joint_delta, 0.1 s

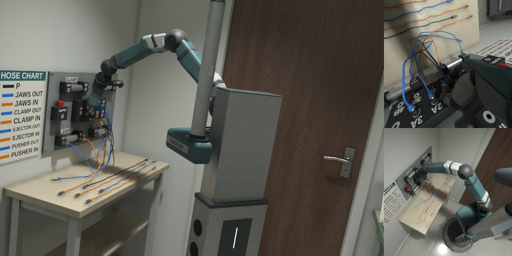R joints -36 41 81 33 -116, 623 368 296, 79 -9 -61, -47 54 -69, 0, tips 18 34 106, 19 57 108, 6 37 72. Torso joints 746. Base. Camera -1212 879 602, 85 -50 -18, -48 -86 15

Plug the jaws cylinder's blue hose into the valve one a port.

R499504492505501500t501514492i502485491m500501499 B500500500
